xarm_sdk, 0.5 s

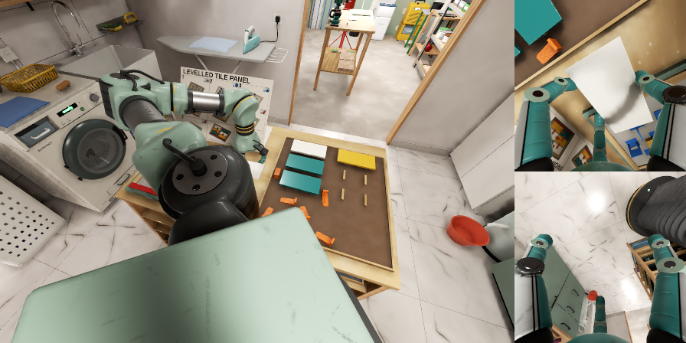R 344 -476 268, 0 0 -100, 0 100 0, 142, tips 0 -82 147, 71 41 147, -71 41 147. L 180 558 87, 1 -8 -100, -62 -78 5, 83, tips 0 61 146, 36 -23 146, -38 -24 146. Base. Head 71 50. Camera 48 74 641, 21 61 -76, 95 -33 0
right.set_servo_cartesian([344.4, -475.7, 267.7, 179.9, -0.1, -180.0])
right.set_gripper_position(850)
right.move_thumb(0.0, -81.8, 146.7)
right.move_index(70.7, 40.8, 146.7)
right.move_middle(-70.7, 40.8, 146.7)
left.set_servo_cartesian([179.7, 558.3, 86.7, 176.8, -3.4, -38.1])
left.set_gripper_position(497)
left.move_thumb(0.0, 61.4, 145.8)
left.move_index(35.9, -23.1, 145.9)
left.move_middle(-37.7, -23.6, 146.1)
base.move(0.0, 0.0, 0.0)
head.move(71.0, 49.8)

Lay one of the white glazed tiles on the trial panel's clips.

right.set_servo_cartesian([344.3, -476.2, 267.5, 179.9, -0.2, -180.0])
left.set_servo_cartesian([82.9, 590.0, 81.4, 176.1, -3.9, -38.2])
left.set_gripper_position(408)
left.move_thumb(0.0, 35.4, 144.3)
left.move_index(29.7, -4.7, 142.8)
left.move_middle(-32.3, -6.2, 143.1)
base.move(-0.1, 0.1, 0.0)
head.move(70.9, 49.8)
